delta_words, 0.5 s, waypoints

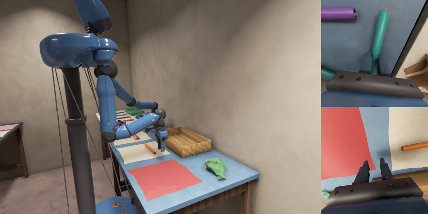R -12 456 1086, 0 100 0, -40 0 92, 32. L -73 524 1824, 0 100 0, -44 0 90, 20. Base. Camera 541, -1 17 99, 100 4 0

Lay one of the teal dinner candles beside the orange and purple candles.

R right 0 L left 13 up 33 near 17 cw 5 close 4 B500500500
